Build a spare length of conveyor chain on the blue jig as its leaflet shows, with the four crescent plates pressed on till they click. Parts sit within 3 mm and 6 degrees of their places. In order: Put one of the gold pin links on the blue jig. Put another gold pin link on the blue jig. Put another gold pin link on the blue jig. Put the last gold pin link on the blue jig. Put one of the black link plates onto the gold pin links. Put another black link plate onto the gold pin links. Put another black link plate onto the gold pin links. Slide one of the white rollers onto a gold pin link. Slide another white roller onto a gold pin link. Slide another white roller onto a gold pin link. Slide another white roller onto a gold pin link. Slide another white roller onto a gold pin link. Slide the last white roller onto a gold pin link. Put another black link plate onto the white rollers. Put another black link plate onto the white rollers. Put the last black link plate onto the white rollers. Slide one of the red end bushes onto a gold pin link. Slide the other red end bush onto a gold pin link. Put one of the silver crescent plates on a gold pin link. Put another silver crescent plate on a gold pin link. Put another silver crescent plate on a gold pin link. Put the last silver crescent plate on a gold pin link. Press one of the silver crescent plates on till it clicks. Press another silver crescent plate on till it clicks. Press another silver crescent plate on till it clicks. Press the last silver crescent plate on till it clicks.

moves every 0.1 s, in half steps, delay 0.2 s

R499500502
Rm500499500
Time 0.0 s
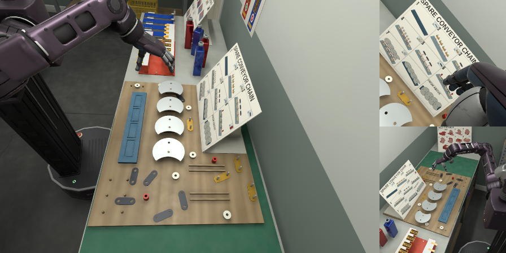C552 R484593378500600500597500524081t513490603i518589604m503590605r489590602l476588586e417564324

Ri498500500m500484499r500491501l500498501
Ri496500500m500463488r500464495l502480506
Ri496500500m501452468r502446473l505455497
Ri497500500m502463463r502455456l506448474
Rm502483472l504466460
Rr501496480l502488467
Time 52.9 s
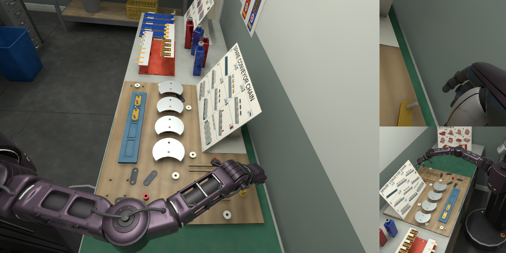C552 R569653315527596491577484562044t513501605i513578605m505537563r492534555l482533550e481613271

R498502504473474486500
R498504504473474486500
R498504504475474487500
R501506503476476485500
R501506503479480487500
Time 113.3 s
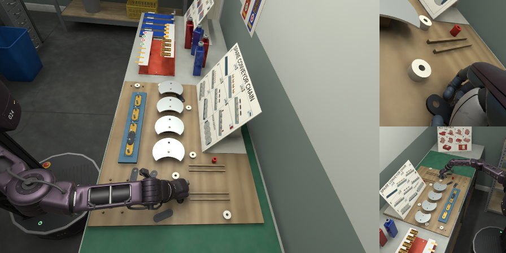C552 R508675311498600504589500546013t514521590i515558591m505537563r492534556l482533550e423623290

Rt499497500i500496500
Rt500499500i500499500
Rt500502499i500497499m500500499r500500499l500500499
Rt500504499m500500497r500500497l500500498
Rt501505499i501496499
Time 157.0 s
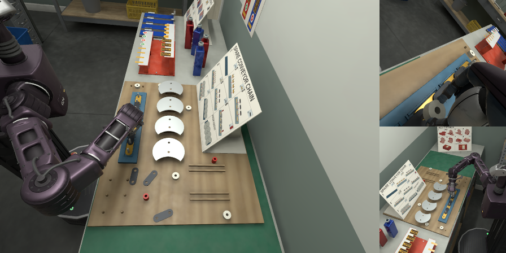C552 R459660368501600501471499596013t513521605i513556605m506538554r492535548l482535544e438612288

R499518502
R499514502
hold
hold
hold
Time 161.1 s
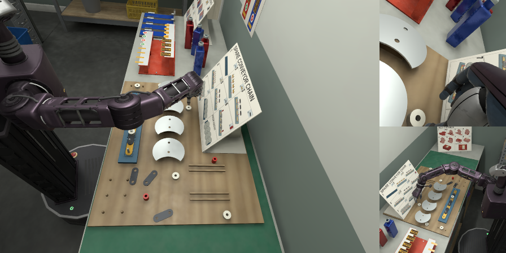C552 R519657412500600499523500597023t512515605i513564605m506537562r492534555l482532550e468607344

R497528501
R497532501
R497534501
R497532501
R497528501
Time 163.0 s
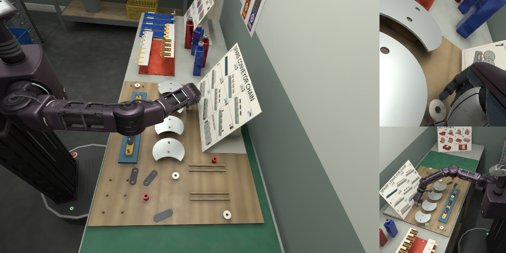C552 R519670413500600499523500597023t512515605i513564605m506537562r492534555l482532550e468615344

hold
Ri500496500
Rt500505500i500496500
Rt500505500i500496500
Ri500496500
Rt500503499i500498500
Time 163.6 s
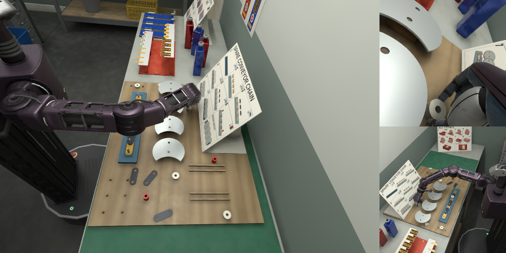C552 R519670412500600499523500597014t513521605i513559605m506537562r492534555l482532550e468615344

Rt501507498i501493499m500500498r500500498l500501499
Ri501493498m500500497l501500498
Rt500508498i501491498r500500497
Rm500500497l501500498
Rm500500497r500500498l500500498
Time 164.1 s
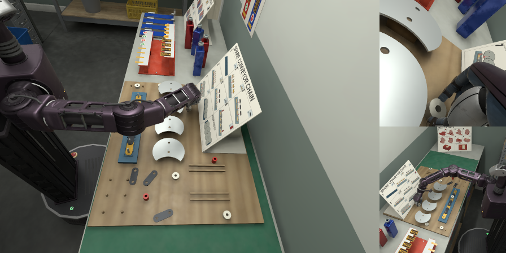C552 R519670412500600499523500597012t513523604i513558605m506537560r492534553l483533548e468615344

Rt501508498r500500498l500500498
R497496501m500500497r500500498l500500498
R497490501502500501500
R497480501r499501498l500501499
R497470501e498478499
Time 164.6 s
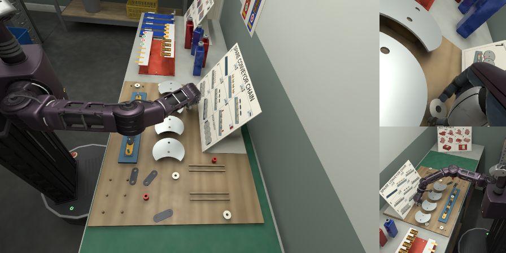C552 R519670413500600500523500597012t512523604i513558605m506537555r492534550l483533545e468615344

R496460500
R497450503
R491446501
R479446498500498500500m500501499r500501499l500501499
R457452493500494500500
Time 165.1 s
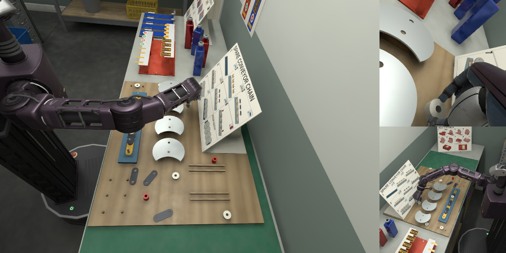C552 R518659413500600500523500597012t512523604i512558605m506537555r491534549l482534545e468609343

R431462488498492499500e485460448
R411474484500490500500e482460440
R397484481500486500500e477464436
R391492480499484502500
R387496479499484502500
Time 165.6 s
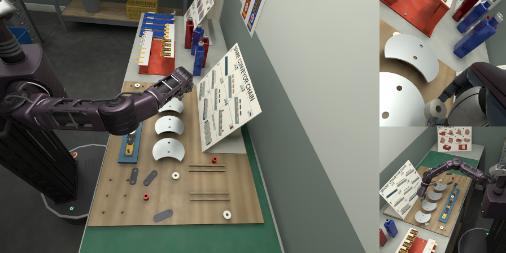C552 R503651410501600500517500599012t512523604i512558605m506538554r491535548l482535544e464599330

R387498480499486502500
R389502481499486502500e477478458
R395504482499486502500e478480465
R403508483499488502500e482486471
R419514485499490502500e487492479
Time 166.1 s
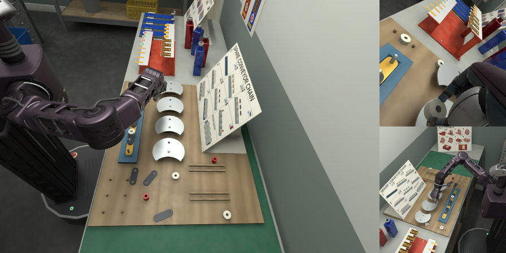C552 R475650404501600500504500600012t512523604i512558605m506538554r491535548l482535544e457593318

R437522491499492502500
R457524495
R475524498
R487518499
hold
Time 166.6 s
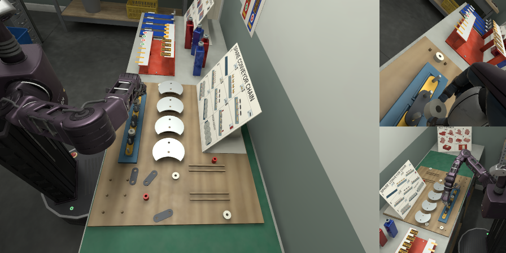C552 R458656401500600500497500600012t512523604i512558605m506538554r491535548l482535544e456592315

R497502501500498500500
hold
hold
hold
hold
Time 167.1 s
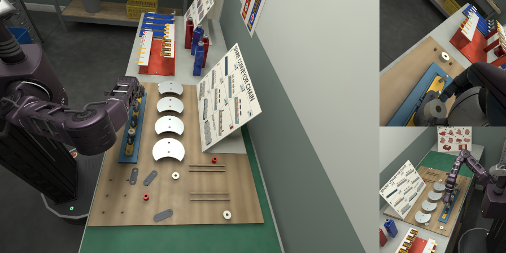C552 R458657401500600500497500600012t512523604i512558605m506538554r491535548l482535544e456593315

hold
R499500502
hold
R499500502
R499500502
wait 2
R497502501
R498506499503500499500
R498510499
R498512499503500499500
R498514499
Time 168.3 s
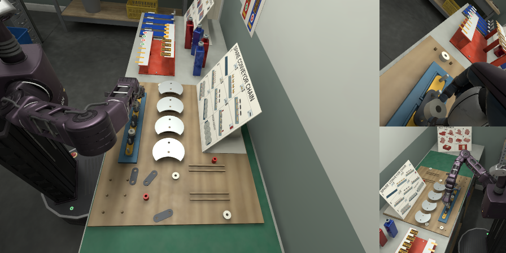C552 R458658401500600501497499600012t512523604i512558605m506538554r491535548l482535544e456594315

R498516499502500501500
R497518501
R499520502t502507499
R499518502
R499514502
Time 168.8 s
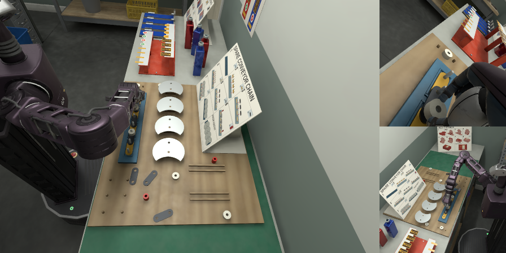C552 R458663401500600502497498600012t512523604i512558605m506538554r491535548l482535544e457597315

R497508501
hold
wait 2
Rt500504499i500496499
Rt500499500i500499500
Rt500498500i500502500
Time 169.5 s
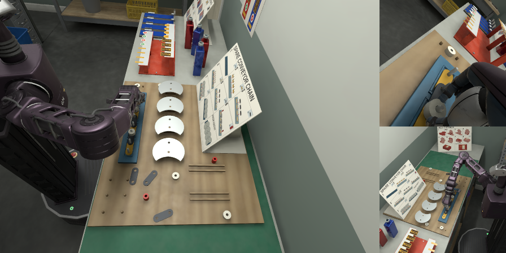C552 R458665401500600502497498600013t513522605i512557605m506538554r491535548l482535544e457598315

R499500502t500496500i500504500
Rt500493500i500507500m500499502r500500502l500500501
Ri500505500m500499504
Rt500496500i501502500m500500505r500499505l500499504
Rt500499500m500500505
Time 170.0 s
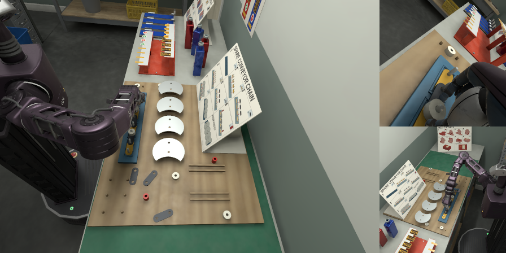C552 R458665401500600502497498600020t513517605i512563605m506537555r492535549l482535544e458598315

R497494501i500499500m500500504r500499504l500500503
R497488501l500500501
R499476502m499500502r500500502l500500501e493484497
R500464500l500500501
R509458489499502497500r500500501
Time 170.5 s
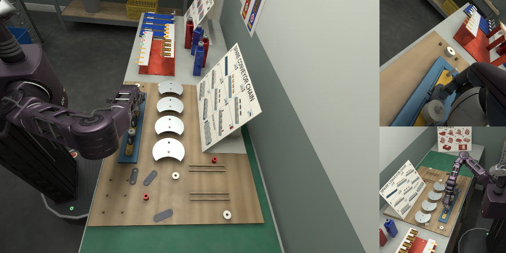C552 R458662401500600502497498600023t513515605i512563605m506537561r492534554l482534548e457596315

R522460473498506495500
R540468452496510490500
R557478433495514487500l501499501
R568486420494518484500e459514437
R571490415494518484500e459524442
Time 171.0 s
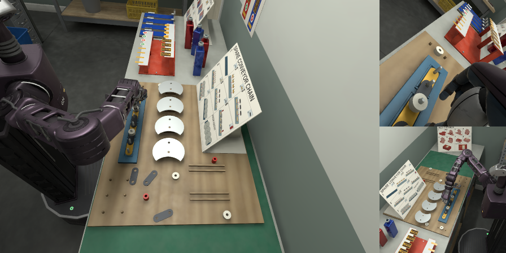C552 R464654393505600500502499600023t513515605i513563605m505537562r492534555l481534549e450595305

R571494415492518484500e464536446
R573496416492518484500e467536454
R575498414491520481500e468524463
R573500416491520481500
R573500416491520481500
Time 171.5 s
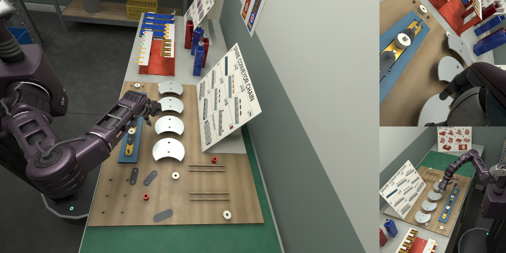C552 R483652370518598493518503598023t513515605i513563605m505537562r492534555l482533550e441603292

R573500416493518482500
R573502416493518482500
R573502416491520481500
R575502414491520481500
R575502414491520481500
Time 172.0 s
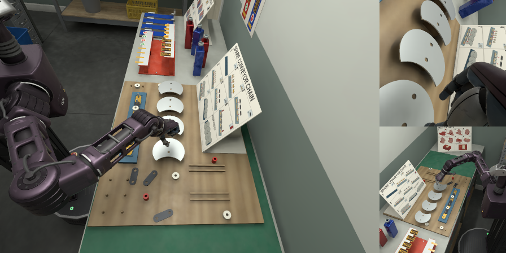C552 R504652345533593481537506593023t513515605i513563605m505537562r492534555l482533550e435608286

R574502418493520482500
R572504417493520482500
R574504416491520481500
R574504416491520481500
R573504420493518482500
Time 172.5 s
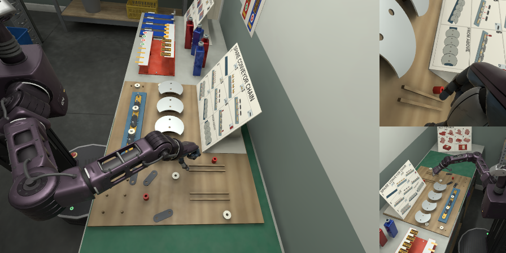C552 R522653325541586470552505585023t513515605i513563605m505537562r492534555l482533550e436611286

R566504426494516484500e523494518
R560506434493514486500e524496521
R555504443495510487500
R548510449496508490500
R544508451497508492500
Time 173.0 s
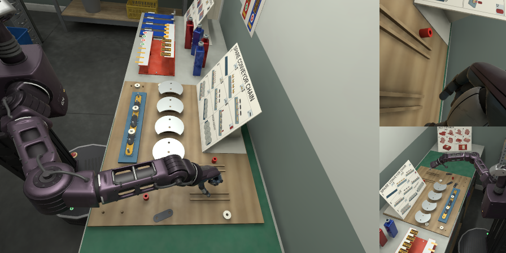C552 R539655304546578459564502577023t513515605i513563605m505537562r492534555l482533550e442611290

R540508456497506492500
R534506466497504492500
R520504478498504495500
R508500490
hold
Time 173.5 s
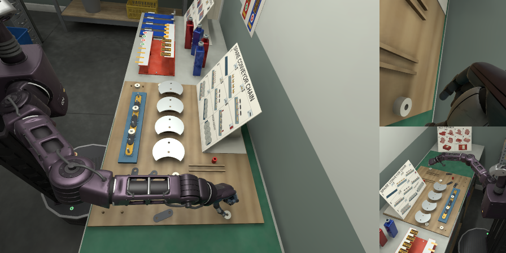C552 R550657292549574454568500573023t513515605i513563605m505537562r492534555l482533550e448614296

hold
hold
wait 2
R497496503
hold
hold
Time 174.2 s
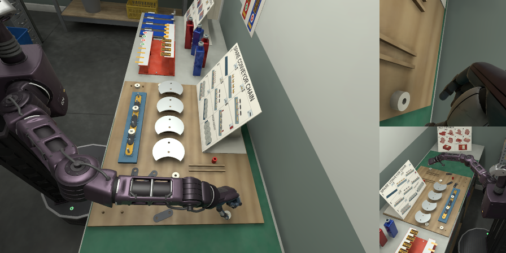C552 R550657292549574454569500573023t513515605i513563605m505537562r492534555l482533550e448614297

hold
R497508503
R497518503
R497528503
R498532504
R498536504
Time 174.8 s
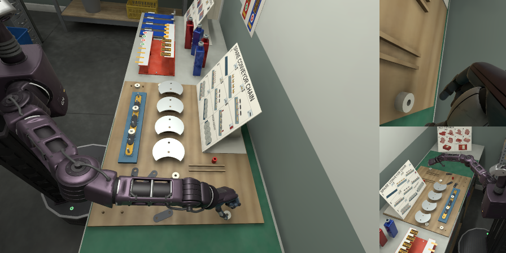C552 R550660292549574454569500573023t513515605i513563605m505537562r492534555l482533550e449616297

R498532504
R497528503
R497524503
R497520503
R497512501
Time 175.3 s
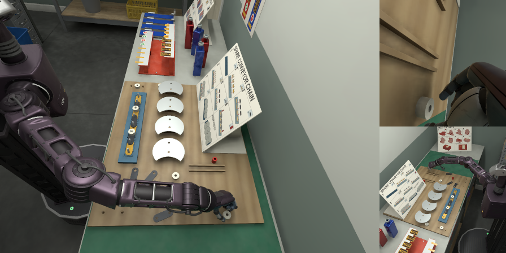C552 R550669292549574454569500573023t513515605i513563605m505537562r492534555l482533550e450620298

R497506501
hold
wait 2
Rt500506500i500495500
hold
Rt500506500i500495500
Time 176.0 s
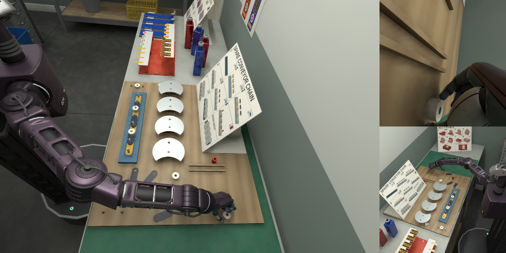C552 R550671292549574454569500573022t513516605i513563605m505537562r492534555l482533550e450621298

Rt500505500i500495500
Rt500505500i500495500
Rt500505500i500495500
Rt500504499i500496499
Rt500508498i501492498m500500497r500500497l500500498
hold
Rt500510498i501490498
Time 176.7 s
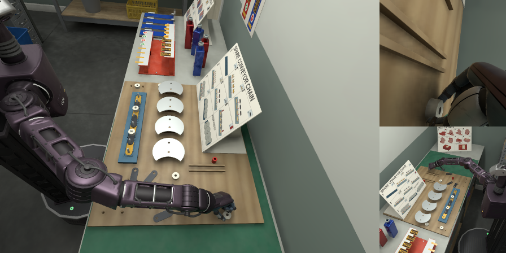C552 R550671292549574454569500573012t513522605i513557605m505537561r492534554l482533549e450621298

Rm500500497r500500498l501500498
Rr500500498
Rt501510498m500500497r500500498l501500498
R497494503
R497488503m500500498r500500498l500500498
R497480501
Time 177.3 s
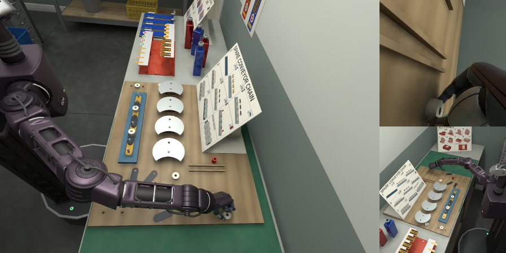C552 R550671292549574454569500573011t512523605i512557606m505537556r492534551l483533546e450621298

R497470501
R497458503
R497448503e499472497
R494444508e495466496
R488442519
